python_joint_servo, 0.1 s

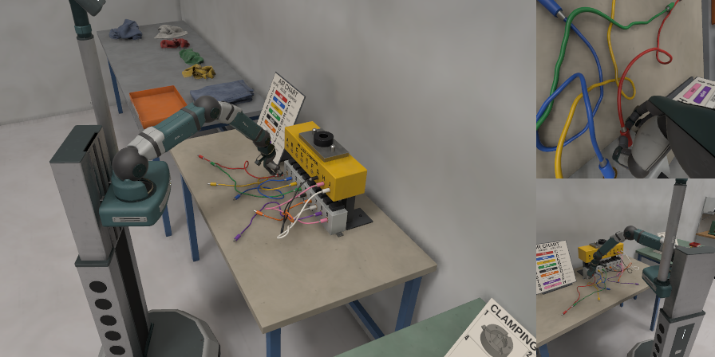R joints -45 69 67 19 -88, 569 460 867, 65 -20 -73, -37 76 -54, 2, tips 18 34 106, 20 58 108, 6 45 62. Torso joints 749. Base. Camera 516 -1315 2060, 0 83 -56, 100 0 -1
arm.servo_j([-0.784, 1.210, 1.168, 0.336, -1.544])
arm.gripper.move(0.002)
arm.move_thumb(0.018, 0.034, 0.106)
arm.move_index(0.020, 0.058, 0.108)
arm.move_middle(0.006, 0.045, 0.062)
torso.move(0.749)
base.move(0.000, 0.000, 0.000)

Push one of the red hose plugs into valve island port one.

arm.servo_j([-0.783, 1.231, 1.114, 0.406, -1.578])
arm.gripper.move(0.000)
arm.move_thumb(0.020, 0.042, 0.102)
arm.move_index(0.021, 0.048, 0.103)
